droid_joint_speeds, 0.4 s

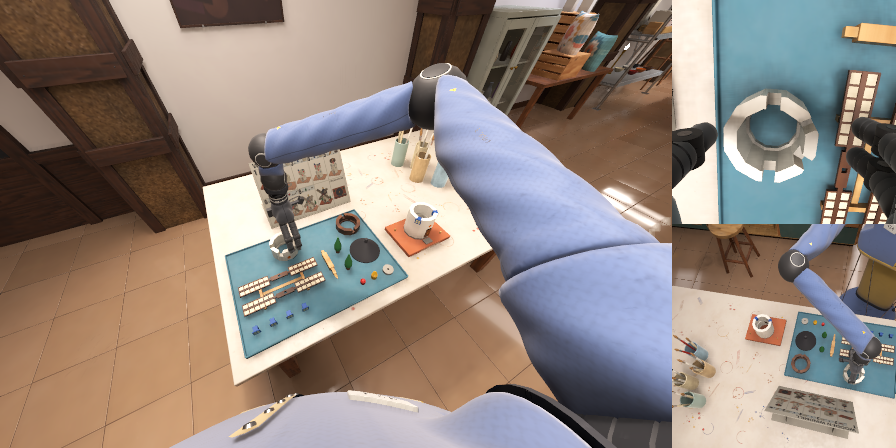R joints 96 4 -111 92 -70 5 -27, 707 155 113, -1 -1 -100, -90 -43 1, 121, tips 0 -72 176, 15 71 178, -15 71 178. Torso joints 727. Base. Head -3 47. Camera 138 -5 782, 68 -3 -74, -5 -100 0

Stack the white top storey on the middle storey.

[-0.05, -0.10, -0.01, -0.10, 0.00, -0.02, 0.06, 0.21, 0.000, 0.000, 0.000, 0.000, 0.000, 0.000, 0.000, 0.000, 0.000, 0.000, 0.000, 0.000, 0.000, 0.00, 0.00]
